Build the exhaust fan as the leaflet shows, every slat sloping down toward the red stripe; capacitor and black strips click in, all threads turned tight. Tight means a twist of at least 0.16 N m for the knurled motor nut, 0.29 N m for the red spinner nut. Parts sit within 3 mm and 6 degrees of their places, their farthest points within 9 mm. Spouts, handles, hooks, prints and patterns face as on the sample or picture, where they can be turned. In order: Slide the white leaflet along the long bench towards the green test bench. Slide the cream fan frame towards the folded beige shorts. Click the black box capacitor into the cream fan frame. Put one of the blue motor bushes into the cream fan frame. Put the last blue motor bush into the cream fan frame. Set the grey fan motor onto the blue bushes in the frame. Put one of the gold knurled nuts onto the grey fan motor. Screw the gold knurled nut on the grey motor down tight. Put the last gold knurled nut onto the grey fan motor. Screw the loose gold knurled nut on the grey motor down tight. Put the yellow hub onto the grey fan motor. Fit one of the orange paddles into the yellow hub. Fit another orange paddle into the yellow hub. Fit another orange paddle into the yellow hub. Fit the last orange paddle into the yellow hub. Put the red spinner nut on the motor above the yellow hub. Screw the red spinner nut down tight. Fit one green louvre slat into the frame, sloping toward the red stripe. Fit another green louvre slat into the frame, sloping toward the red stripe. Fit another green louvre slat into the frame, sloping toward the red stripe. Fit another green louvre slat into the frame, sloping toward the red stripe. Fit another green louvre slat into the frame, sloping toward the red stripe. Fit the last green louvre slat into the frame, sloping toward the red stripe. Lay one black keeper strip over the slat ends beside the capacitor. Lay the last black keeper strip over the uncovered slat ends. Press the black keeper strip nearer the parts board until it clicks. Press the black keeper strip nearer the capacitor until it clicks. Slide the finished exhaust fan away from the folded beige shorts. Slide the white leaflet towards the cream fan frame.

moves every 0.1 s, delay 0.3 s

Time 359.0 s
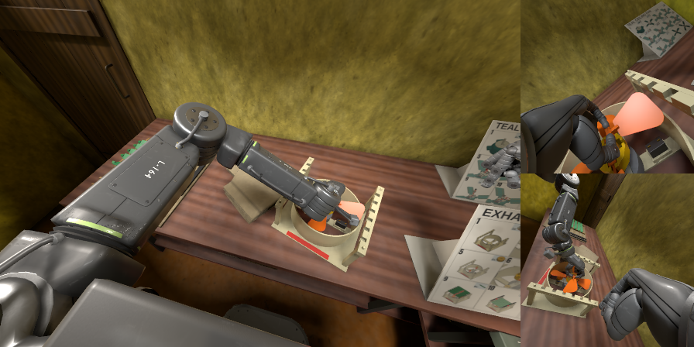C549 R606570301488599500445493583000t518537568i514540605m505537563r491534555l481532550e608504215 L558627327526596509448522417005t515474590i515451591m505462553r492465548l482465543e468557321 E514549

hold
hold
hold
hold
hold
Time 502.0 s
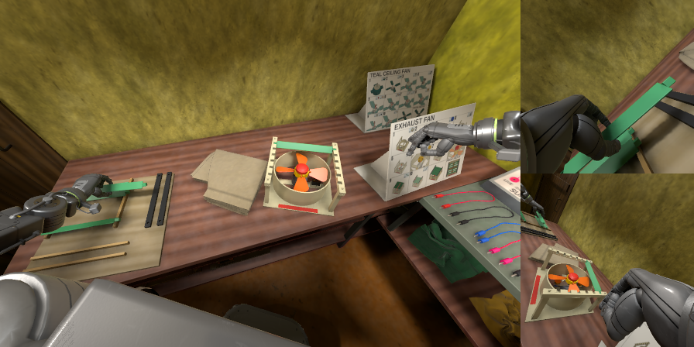C549 R600585339473595513440473575000t518537568i515540604m505536563r492534556l482532550e624552245 L371629345494590543511543411012t513478604i513444605m506462554r492465548l482466544e372560241 E514549

L576486514499504500500
L576485514
L576485514499504499500
L575485514
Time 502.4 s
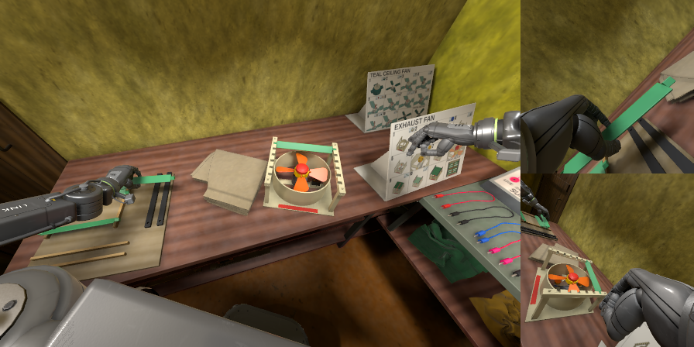C549 R600585339473595513440473575000t518537568i515540604m505536563r492534556l482532550e624552244 L396625350496591542507542410012t513478604i513444605m506462554r492465548l482466544e372555251 E514549

L575485515499504499500
L575485515500504500500
L575485515500504500500
L576485514500504500500
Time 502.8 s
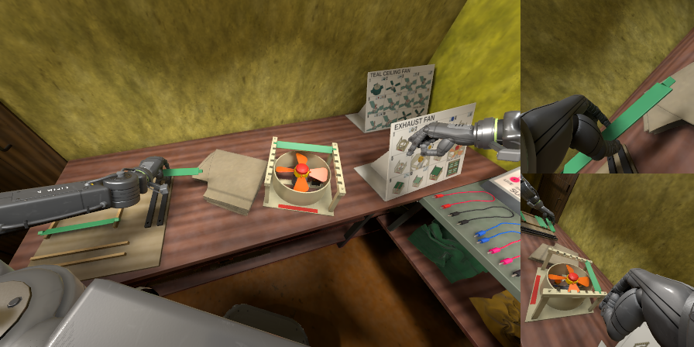C549 R600585339473595513440473575000t518537568i515540604m505536563r492534556l482532550e624552244 L421620354498591541504541409012t513478604i513444605m506462554r492465548l482466544e374557264 E514549

L576484515500504500500e537509561
L576484515499504500500e542506560
L575484515e547504558
L575484514500503500500e552504554
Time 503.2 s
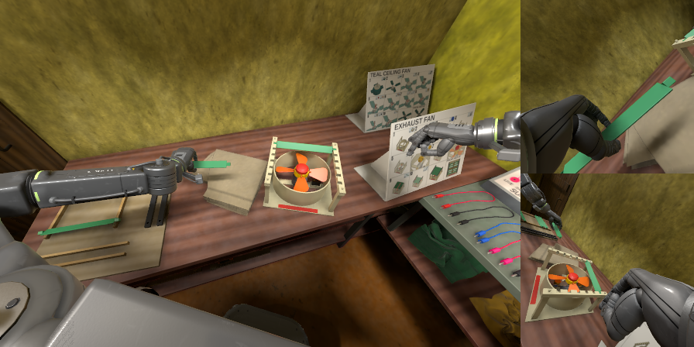C549 R600585339473595513440473575000t518537568i515540604m505536563r492534556l482532550e624552244 L445616360500591541500541409012t513478604i513444605m506462554r492465548l482466544e381561282 E514549

L575485514500504500500e557502550
L575484514500504500500e560501545
L575484514500504499500e563500540
L575484514499504499500e565497535
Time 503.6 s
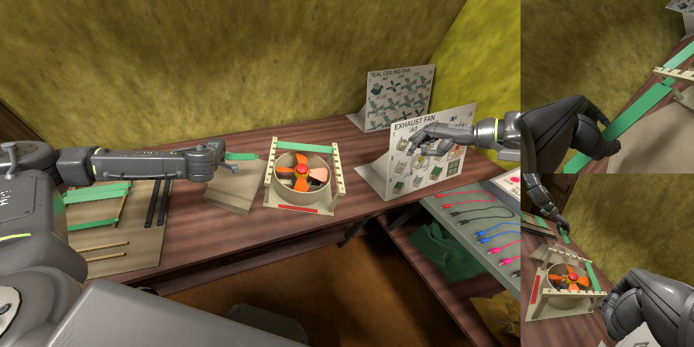C549 R600585339473595513440473575000t518537568i515540604m505536563r492534556l482532550e624552244 L470611365501592540497540408012t513478604i513444605m506462554r492465548l482466544e395563301 E514549

L575484515
L575484515500503500500
L575484514500504500500
L574485514500504500500e572496514
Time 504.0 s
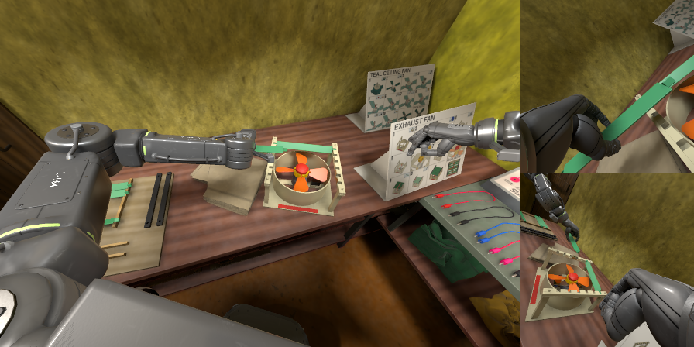C549 R600585339473595513440473575000t518537568i515540604m505536563r492534556l482532550e623552244 L494606370503592539493539408012t513478604i513444605m506462554r492465548l482466544e415563315 E514549

L574487515500504499500e571495508
L570496514500504499500e571499503
L564509513500504499500
L548524510500504499500
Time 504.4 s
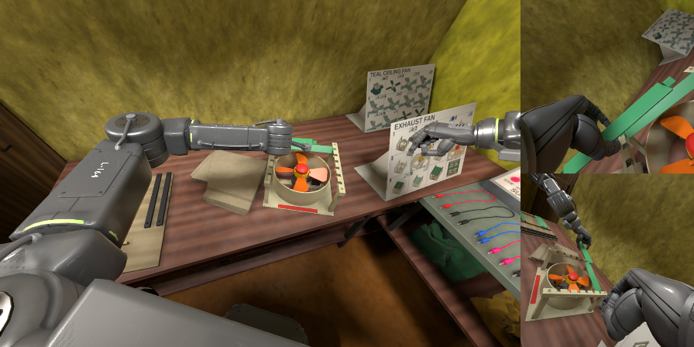C549 R600585339473595513440473575000t518537568i515540604m505536563r492534556l482532550e623552244 L516602374503592538490538408012t513478604i513444605m506462554r492465548l482466544e437562322 E514549

L528535506500503499500
L511537502
L501532500
L498522500501501500500
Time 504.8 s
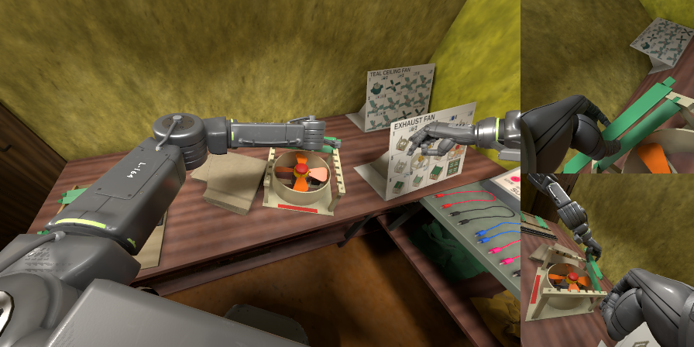C549 R600585339473595513440473575000t518537568i515540604m505536563r492534556l482532550e623551244 L538604378505593537486537408012t513478604i513444605m506462554r492465548l482466544e458562322 E514549

hold
L498505500
hold
L498500499
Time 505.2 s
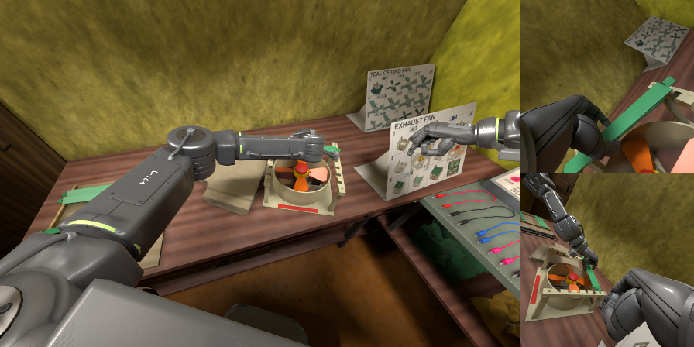C549 R600585339473595513440473575000t518537568i515540604m505536563r492534556l482532550e623551244 L541615379506593537485538409012t513478604i513444605m506462554r492465548l482466544e462569320 E514549

hold
hold
hold
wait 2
L497499499
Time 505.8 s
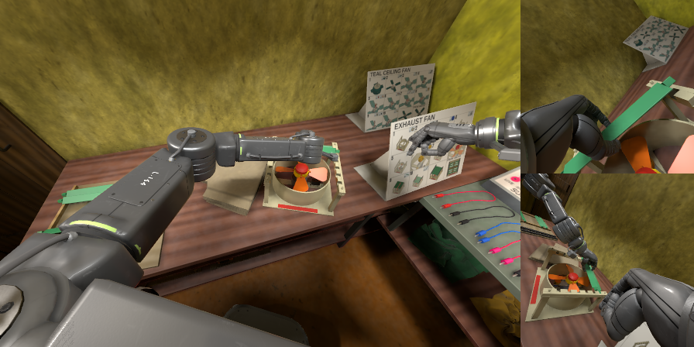C549 R600585339473595513440473575000t518537568i515540604m505536563r492534556l482532550e623551244 L541616379506593537484538409012t513478604i513444605m506462554r492465548l482466544e462570320 E514549

hold
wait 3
L498503500501500500500e505499500
L498506500502499501500
L498507500
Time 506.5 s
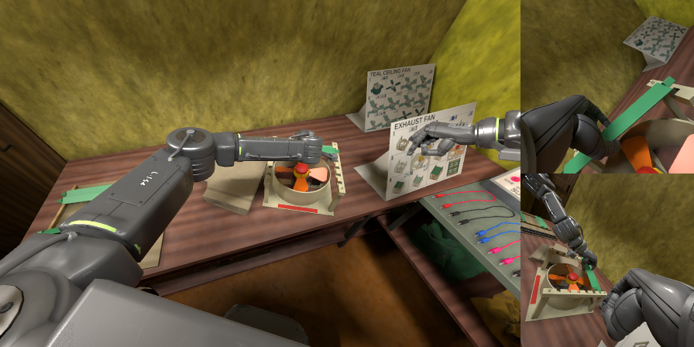C549 R600585339473595513440473575000t518537568i515540604m505536563r492534556l482532550e623551244 L541616379506593537484538409012t513478604i513444605m506462554r492465548l482466544e462570320 E514549

L498507500
L498505500501500501500
L499504499
hold
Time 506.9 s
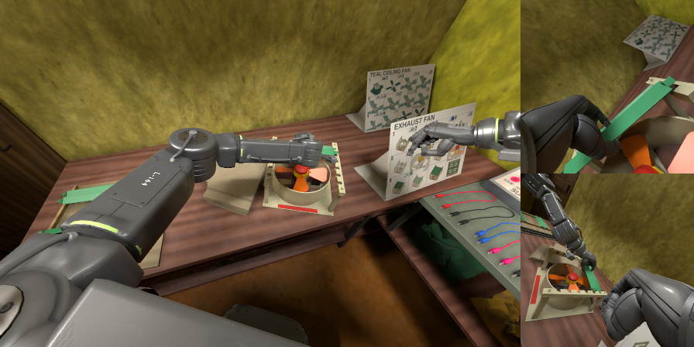C549 R600585339473595513440473575000t518537568i515540604m505536563r492534556l482532550e623552244 L541618379505592539485539409012t513478604i513444605m506462554r492465548l482466544e462570320 E514549

L501501499
L501500499500500499500
L501500499
L500500499
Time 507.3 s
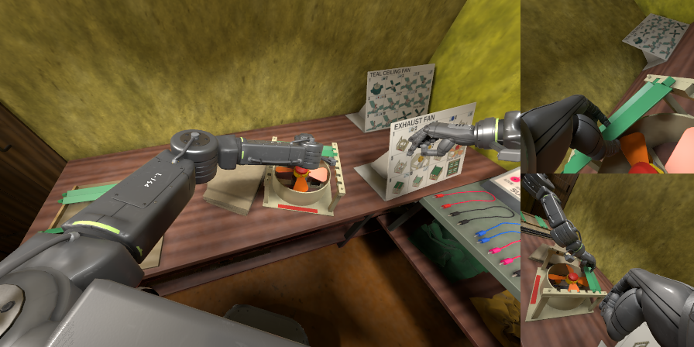C549 R600585339473595513440473575000t518537568i515540604m505536563r492534556l482532550e623552244 L541619379504592539484539409012t513478604i513444605m506462554r492465548l482466544e463571320 E514549

L499500499500500499500
L499500500
L499500501500500499500
L498501501502500499500
L498501501503500499500
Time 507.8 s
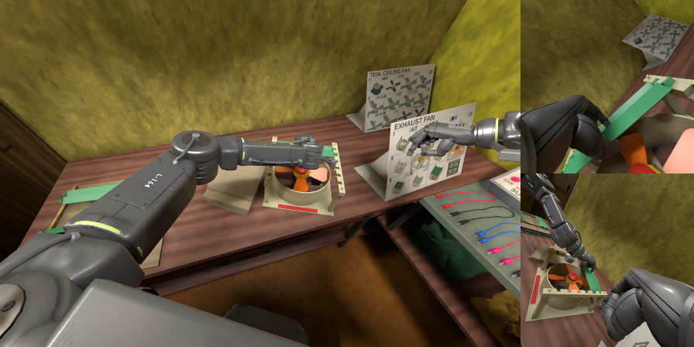C549 R600585339473595513440473575000t518537568i515540604m505536563r492534556l482532550e623552244 L541620380505592539485540409012t513478604i513444605m506462554r492465548l482466544e463571320 E514549

L498500500503500499500
hold
hold
hold
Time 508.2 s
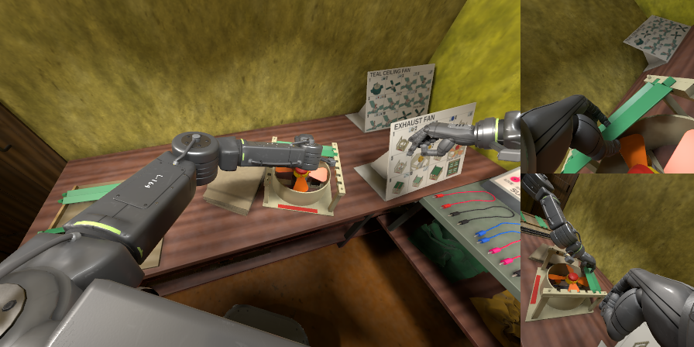C549 R600585339473595513440473575000t518537568i515540604m505536563r492534556l482532550e623552244 L541620380506591541485541410012t513478604i513444605m506462554r492465548l482466544e463572320 E514549

hold
L498500499506500499500
L498501499511500498500
L498502498514500498500
L498502498515500498500
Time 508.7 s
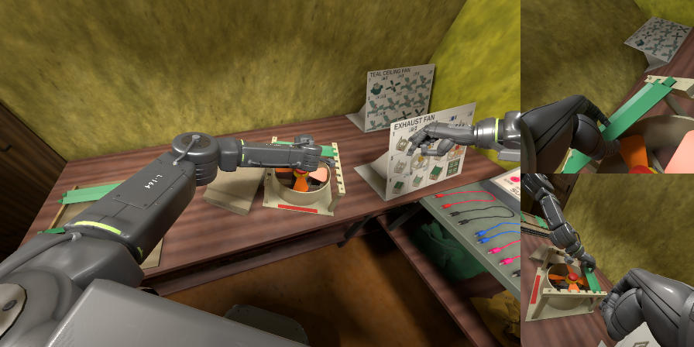C549 R600585339473595513440473575000t518537568i515540604m505536563r492534556l482532550e623552244 L541620380506591542485543411012t513478604i513444605m506462554r492465548l482466544e463572320 E514549

L498502497514500498500
L499503497514500498500
L499503497513500497500t500493499
L499503497512500497500e505508496
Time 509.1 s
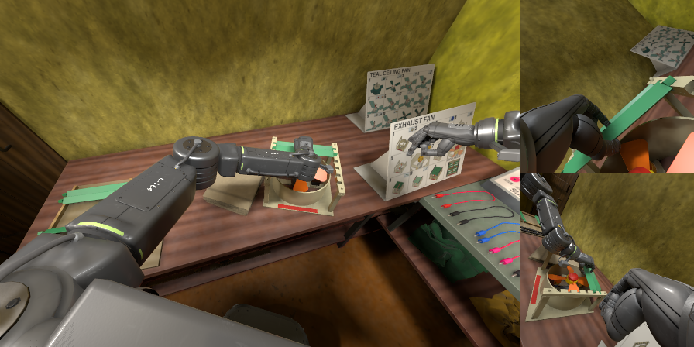C549 R600585339473595513440473575000t518537568i515540604m505536563r492534556l482532550e623552244 L541621381508583555486556418012t513478604i513444605m506462554r492465548l482466544e463575319 E514549

L498503497511500498500
L498503498510500498500t500494499i501507499
L499502498507500499500t500498500i500502500
Lt500501500i500499500
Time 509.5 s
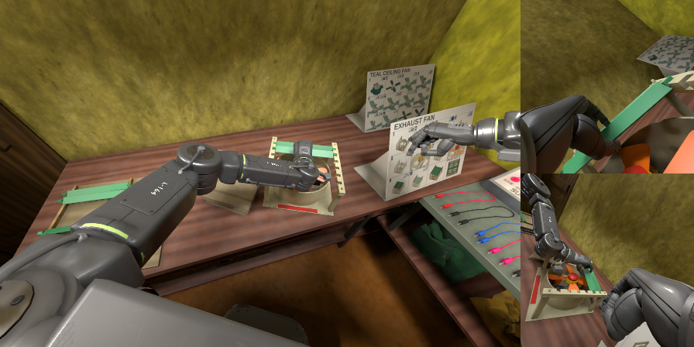C549 R600586339473595513440473575000t518537568i515540604m505536563r492534556l482532550e623552244 L541622380510574566488567427012t513478605i513444605m506462554r492465548l482466544e463578318 E514549

Lt500501500
Lt500501500i500498500
Lt500502500i500498500
Li500497500
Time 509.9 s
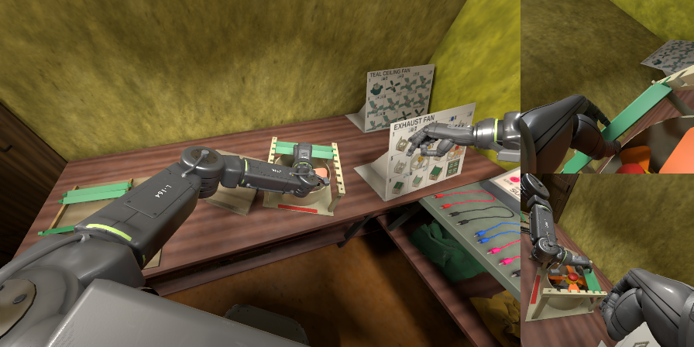C549 R600586339473595513440473575000t518537568i515540604m505536563r492534556l482532550e623552244 L541622380511569572489572432015t513480605i513442606m506462554r492465548l482466544e464580317 E514549

hold
hold
hold
L498493496495500501500
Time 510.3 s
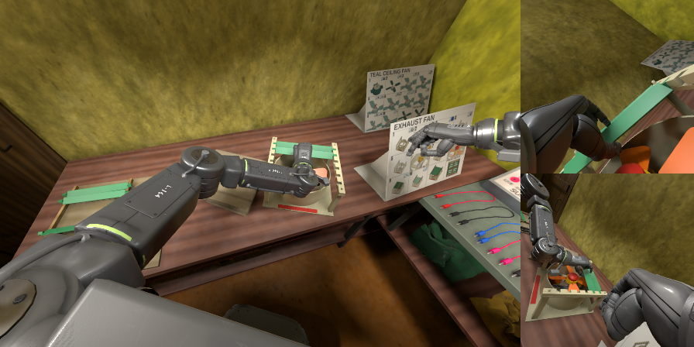C549 R600586339473595513440473575000t518537568i515540604m505536563r492534556l482532550e623552244 L541622380511569572489573432018t512482605i513440606m506462554r492465548l482466544e464580317 E514549

L497487493489500502500
L497477491485500502500
L497469491485499502500e490475509
L493461492489499501500m500501502r500500502l500500501e487473509
L485457493492498501500m500501504r500500503l500500503e483472509
